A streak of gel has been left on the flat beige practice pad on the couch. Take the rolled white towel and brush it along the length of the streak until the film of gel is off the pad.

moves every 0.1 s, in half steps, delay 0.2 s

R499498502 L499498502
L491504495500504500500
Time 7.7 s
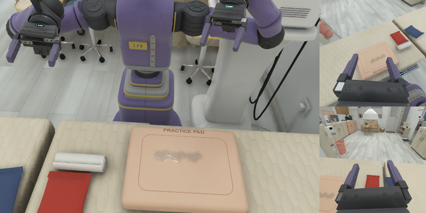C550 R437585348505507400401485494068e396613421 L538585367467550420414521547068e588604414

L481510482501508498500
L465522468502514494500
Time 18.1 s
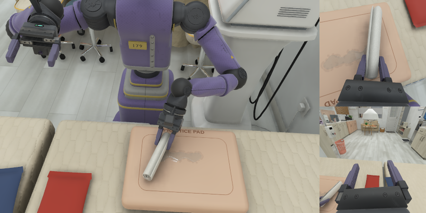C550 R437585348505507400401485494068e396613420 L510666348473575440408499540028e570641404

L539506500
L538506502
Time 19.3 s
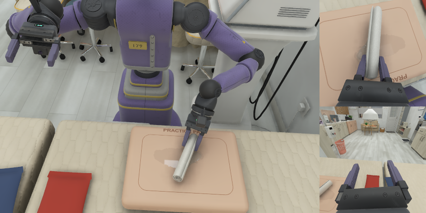C550 R437585348505507400401486494068e396613421 L531666348473575439408500540028e584631415

L538508502
L536508501
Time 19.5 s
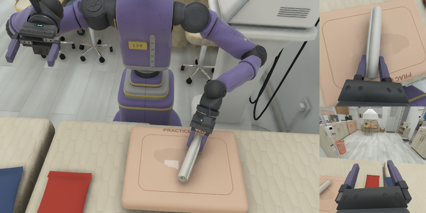C550 R437585348505507400401485494068e396613421 L535666348473575439408500540028e586628417

L533506502
L530506501
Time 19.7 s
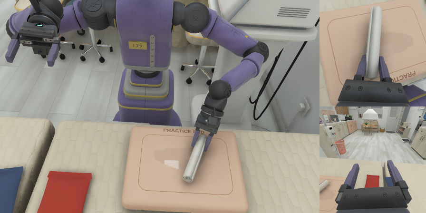C550 R437585348505507400401486494068e396613421 L538666348473575439408500540028e587626419

L525506501
L523506502
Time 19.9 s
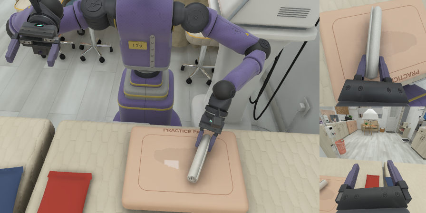C550 R437585348505507400401485494068e396613421 L541666348473575439408500540028e588624420

L521506501
L516506502
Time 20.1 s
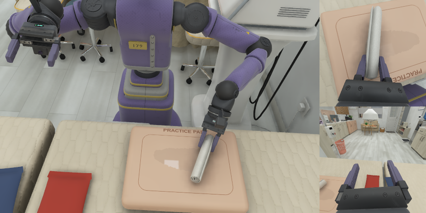C550 R437585348505507400401485494068e396613421 L544666347473575439408500540028e589623421

L515506501
L514508503
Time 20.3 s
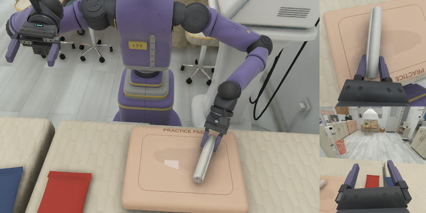C550 R437585348505507400401486494068e396613421 L545665347473575439408500540028e590622422

L512506502
L512508502
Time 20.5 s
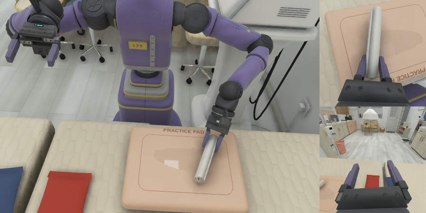C550 R437585348505507400401486494068e396613421 L546665347473575439408500540028e590622422

L512508502
L512508502
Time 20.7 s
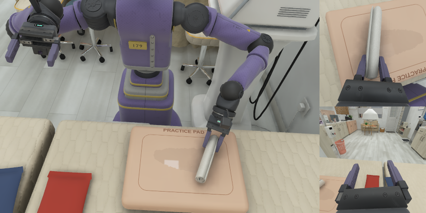C550 R437585348505507400401486494068e396613421 L547665347473575439408500540028e590621423

L514508503
L514506503
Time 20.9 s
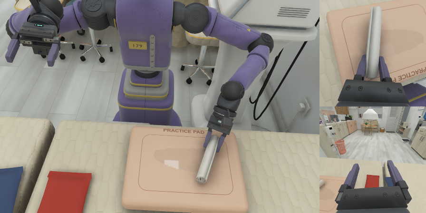C550 R437585348505507400401486494068e396613421 L547665347473575439408500540028e590621423

L510508502
L510508502
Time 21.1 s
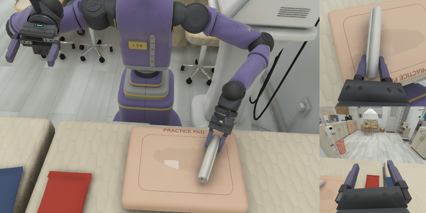C550 R437585348505507400401485494068e396613421 L548665347473575439408500540028e590620423

L510506502
L510506502
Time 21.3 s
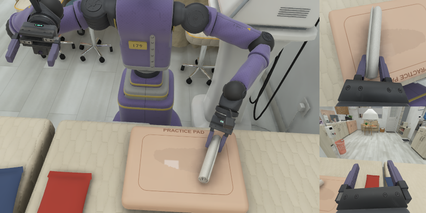C550 R437585348505507400401486494068e396613421 L549665347473575439408500540028e591620424

L512508502
L512508502
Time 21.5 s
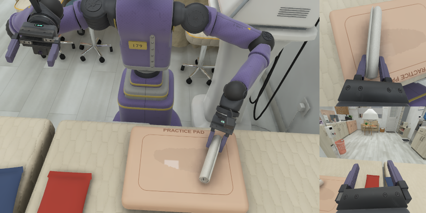C550 R437585348505507400401485494068e396613421 L549665347473575439408500540028e591620424

hold
L510508502
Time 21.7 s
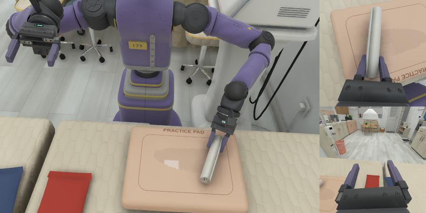C550 R437585348505507400401485494068e396613421 L550666347473575439408500540028e591619424

L512508502
hold
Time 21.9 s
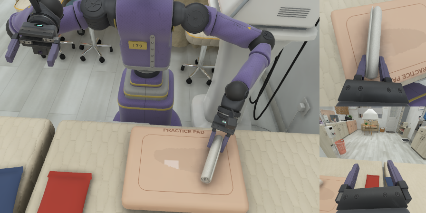C550 R437585348505507400401486494068e396613421 L550666347473575439408500540028e591619424

L507508503
hold
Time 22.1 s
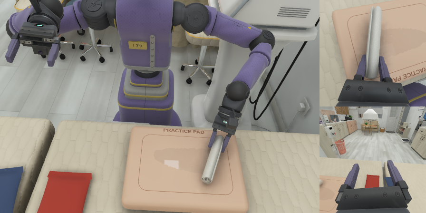C550 R437585348505507400401485494068e396613421 L551666347473575439408500540028e591619424

hold
hold
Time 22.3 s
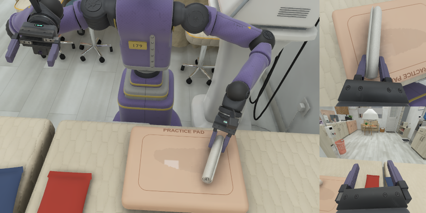C550 R437585348505507400401486494068e396613421 L551666347473575439408500540028e591619424

hold
L503508503
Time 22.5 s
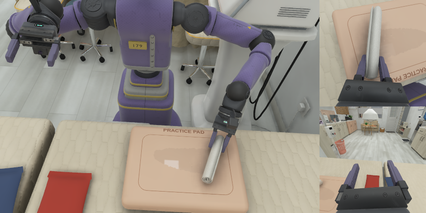C550 R437585348505507400401486494068e396613421 L551666347473575439408500540028e591619424

L499508504
L490508503
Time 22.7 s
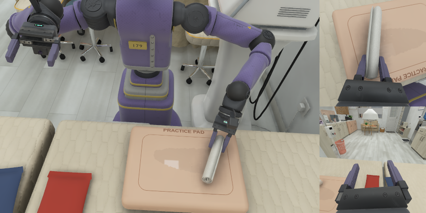C550 R437585348505507400401485494068e396613420 L551666347473575439408500540028e591619424

L480508503
L469506503
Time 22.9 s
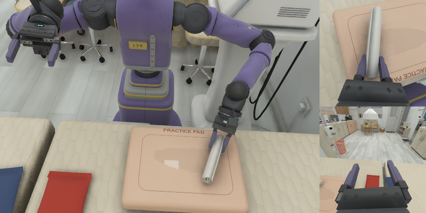C550 R437585348505507400401485494068e396613420 L551666347474575439408501540028e591619424

R499500502 L463506503
R499500502 L461506502
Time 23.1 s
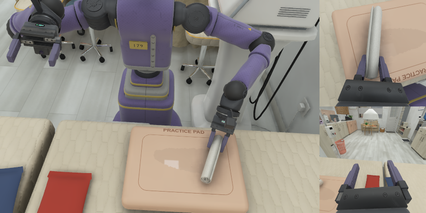C550 R438585348505507400401485494068e396613421 L549666347475575439408501539028e591620424

L460506504
L462506505
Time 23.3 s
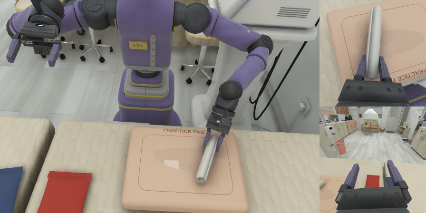C550 R438585348505507400401485494068e396613420 L546666347475575439408501539028e590622422

L463506503
L463506503
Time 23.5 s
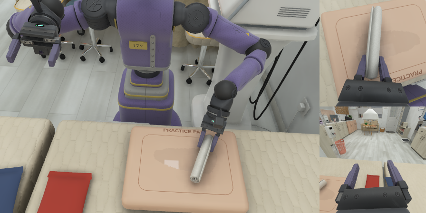C550 R437585348505507400401485494068e396613421 L542666347475575439408501539028e589624421

L461506502
L460506504
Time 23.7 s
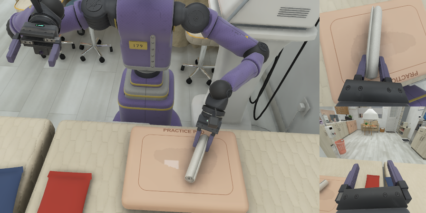C550 R438585348505507400401485494068e396613420 L538666348475575439408501539028e587627419

L462506505
L463506503
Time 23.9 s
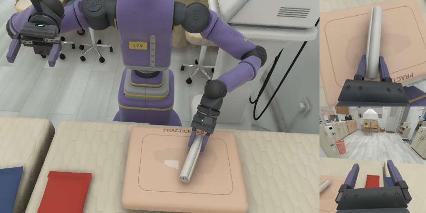C550 R438585348505507400401485494068e396613420 L534666348475575439408501539027e586629417

L461506502
L461506502
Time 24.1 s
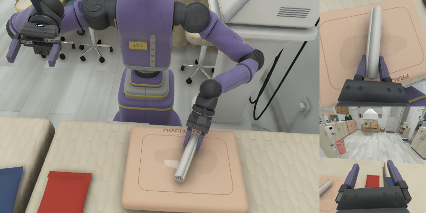C550 R438585348505507400401485494068e396613420 L531666348475575439408501539028e584631416

L463506503
L463506503
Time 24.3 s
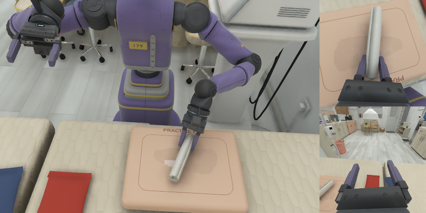C550 R438585348505507400401485494068e396613420 L527666348475575439408501539028e582634414

L461506502
L461506502
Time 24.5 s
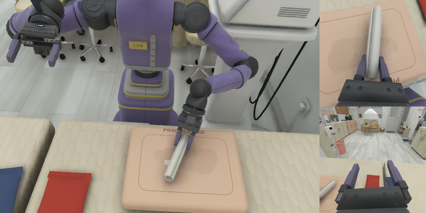C550 R438585348505507400401485494068e396613420 L523666348475575439408501540028e580636412

L462506505
L462506505
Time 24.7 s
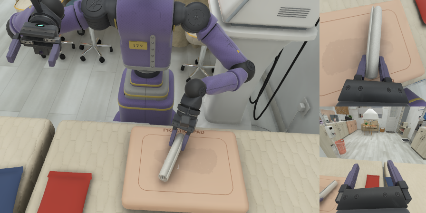C550 R438585348505507400401485494068e396613420 L519666348475575439408501540027e577638410

L463506503
L463506503
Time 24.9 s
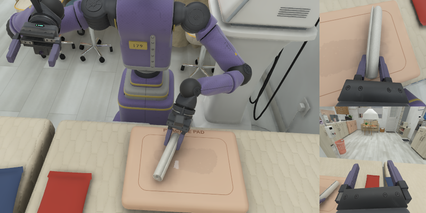C550 R438585348505507400401485494068e396613420 L516666348475575439408501540028e574640408

L463506503
L463506503
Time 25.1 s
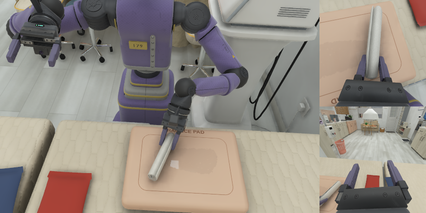C550 R437585348505507400401485494068e396613420 L512666348475575439408501539027e571641406

L467506502
L471506502
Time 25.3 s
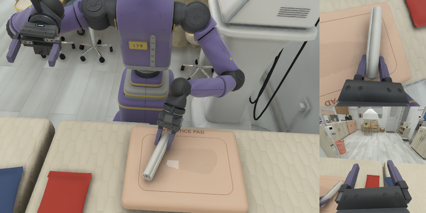C550 R437585348505507400401485494068e396613420 L508666348475575439408501539028e568643404

L478506502
L481506504
